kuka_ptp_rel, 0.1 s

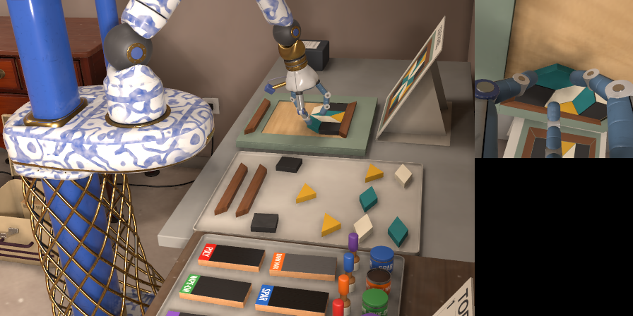R joints -46 41 -4 112 -12 13 -28, 431 314 858, 23 9 -97, 11 99 12, 45, tips 0 -30 146, 26 15 147, -26 15 147. Torso joints 586. Base. Camera 718 -1303 1594, -27 84 -46, 96 27 -7

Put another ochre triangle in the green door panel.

PTP_REL {A1 2.74, A2 -1.36, A3 1.16, A4 1.87, A5 -1.16, A6 -0.42, A7 -2.65}
GRIP(40.4)
SET_thumb({thumb_x 0.0, thumb_y -1.5, thumb_z 0.8})
SET_index({index_x 1.5, index_y 1.0, index_z 1.8})
SET_middle({middle_x -2.4, middle_y 1.1, middle_z 1.8})
